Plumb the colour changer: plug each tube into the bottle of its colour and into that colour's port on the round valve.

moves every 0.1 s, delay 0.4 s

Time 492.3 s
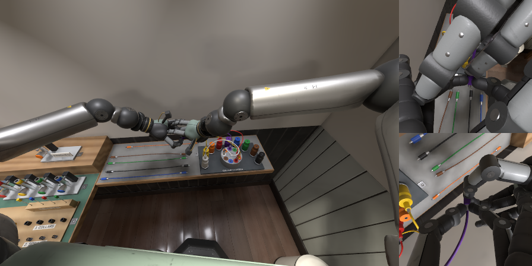C546 R484607349452574547420441512000t500493644i523580644m500511647r477569648e590529306 L480614351577562515515504401003t500518630i523411640m500497633r477423645e369562288

Ri500486503r500493501
Ri500488502r500494500
R500499499i500490501r500495500
Ri500492501r500496500
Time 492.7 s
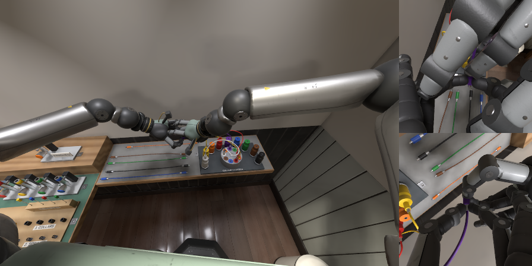C546 R484607349452575547420441512000t500493645i523568649m500511647r477561650e589529306 L480614351577562515515505401003t500518630i523413641m500497633r477423645e369562288

hold
hold
Lt500489494m500517487
Lt500501500m500501500
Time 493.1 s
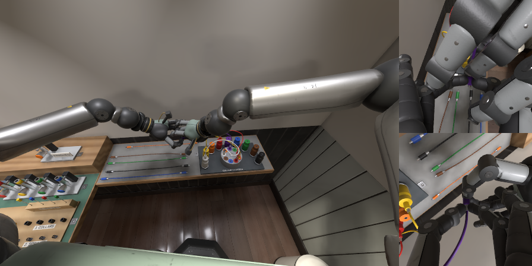C546 R484607349453575546420441512000t500492644i523553652m500510647r477552650e589529306 L480614351577562515515505401003t500518630i523413641m500497633r477423645e369562288

Lm500499500
Lt500501500
Lt500501500m500500499
Lt500502500m500500499
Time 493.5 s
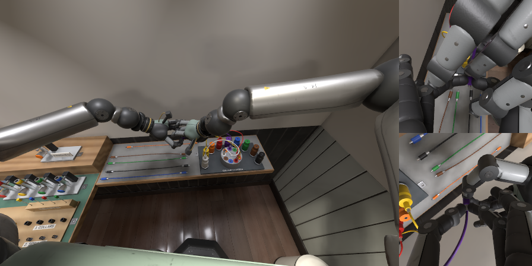C546 R484607349453575546420441512000t500492644i523548652m500510647r477550650e589529306 L480614351577562515515505401004t500518630i523413641m500497633r477423645e369562288

L501499499t500505500i500499499m500496499r500498499
Lt500508500i500492494m500488498r500487493
Lt500509499i500491494m500482497r500484491
Lt500505499i500490492m500487498r500484490
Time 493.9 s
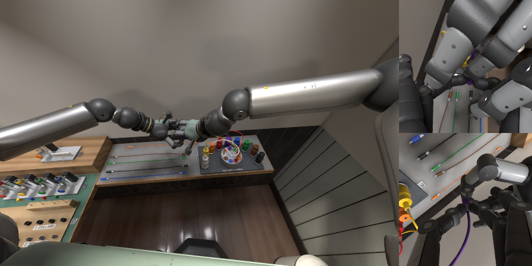C546 R484607349453575546420442512000t500493644i523548652m500511648r477550650e589528307 L480614351577562515515505401007t500519630i523413641m500495634r477423645e370562288

Lt500501499i500491493m500494499r500487491
Lt500498500i500493494r500490492
Lt500497500
Lt500497500r500496497
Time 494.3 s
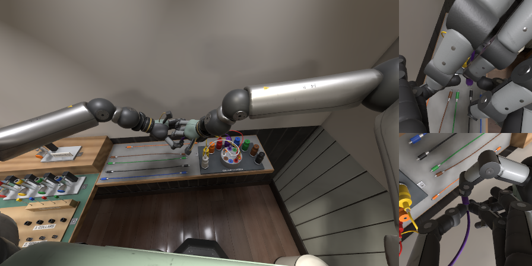C546 R484607349453575546420441512000t500493644i523548652m500511648r477550650e589528307 L480614351577562515515505401027t500527630i523406636m500483631r477410639e370562288

Lt500497500i500497497
Lt500497500
L496499498501501501500
L487497498502502502500
